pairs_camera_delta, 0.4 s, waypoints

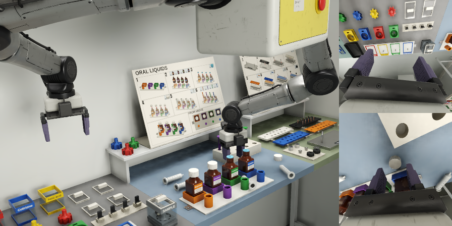R 245 163 1452, 5 96 28, 92 -15 36, 49. L -282 53 1041, 5 96 28, 93 -15 35, 94. Base. Camera 1486, -5 -96 -28

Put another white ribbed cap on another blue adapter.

R: position x=+1 y=+43 z=+14 rotation rx=+0.2 ry=+0.1 rz=+0.1 | L: position x=+0 y=+0 z=+0
